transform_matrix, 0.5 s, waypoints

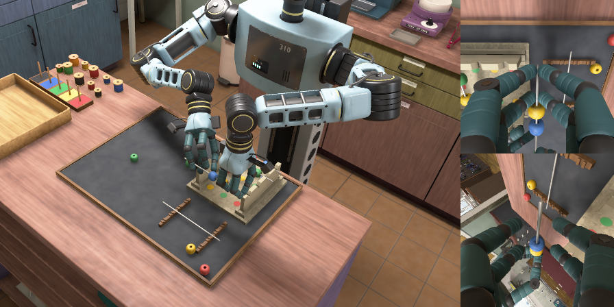R 510 64 143, 56 59 -58, -70 -4 -71, 32, tips 19 -24 131, 19 24 131, -19 24 131, -19 -24 131. L 516 173 143, 0 5 -100, 100 0 0, 0, tips 19 8 131, 19 -8 131, -19 -8 130, -19 8 131. Base. Camera 1174 576 949, -62 -41 -67, -61 79 8
right matrix: 0.444 -0.699 0.561 0.510 -0.807 -0.041 0.589 0.064 -0.388 -0.714 -0.583 0.143; gripper: 0.032; thumb: 0.019 -0.024 0.131; index: 0.019 0.024 0.131; middle: -0.019 0.024 0.131; ring: -0.019 -0.024 0.131
left matrix: 0.002 1.000 0.001 0.516 0.999 -0.002 0.053 0.173 0.053 0.001 -0.999 0.143; gripper: 0.000; thumb: 0.019 0.008 0.131; index: 0.019 -0.008 0.131; middle: -0.019 -0.008 0.130; ring: -0.019 0.008 0.131
base: 0.000 0.000 0.000

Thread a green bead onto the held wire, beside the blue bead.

right matrix: 0.619 -0.530 0.580 0.501 -0.785 -0.455 0.421 -0.026 0.041 -0.716 -0.697 0.160
left matrix: 0.002 1.000 0.002 0.516 0.999 -0.002 0.053 0.173 0.053 0.002 -0.999 0.143; thumb: 0.019 0.006 0.129; index: 0.019 -0.003 0.129; middle: -0.019 -0.003 0.128; ring: -0.019 0.003 0.128
